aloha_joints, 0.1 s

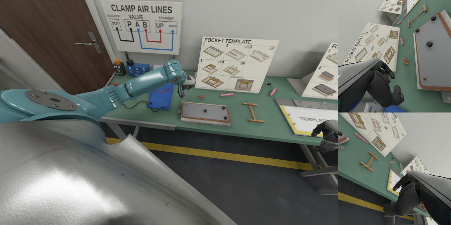R joints 80 55 -80 110 42 -69 47, 556 -269 154, 12 -19 -97, 98 18 9, 29, tips 15 16 125, 16 77 126, 6 44 74. L joints 39 42 -35 109 27 -76 15, 543 271 88, 13 25 -96, -94 33 -4, 13, tips 17 -27 106, 18 -66 108, 7 -44 74. Torso joints 340. Base. Head 38 54. Camera 115 45 536, 46 36 -81, 62 -78 0
[0.672, 0.724, -0.609, 1.896, 0.472, -1.324, 0.269, 0.13, 0.017, -0.027, 0.106, 0.018, -0.066, 0.108, 0.007, -0.044, 0.074, 1.395, 0.968, -1.392, 1.921, 0.731, -1.196, 0.828, 0.30, 0.015, 0.016, 0.125, 0.016, 0.077, 0.126, 0.006, 0.044, 0.074, 0.340, 0.000, 0.000, 0.000, 0.669, 0.943]

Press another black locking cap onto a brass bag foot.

[0.644, 0.782, -0.552, 1.859, 0.448, -1.336, 0.324, 0.13, 0.017, -0.027, 0.106, 0.018, -0.066, 0.108, 0.007, -0.044, 0.074, 1.395, 0.967, -1.392, 1.919, 0.730, -1.196, 0.828, 0.31, 0.015, 0.016, 0.125, 0.016, 0.077, 0.126, 0.006, 0.044, 0.074, 0.340, 0.000, 0.000, 0.000, 0.668, 0.942]
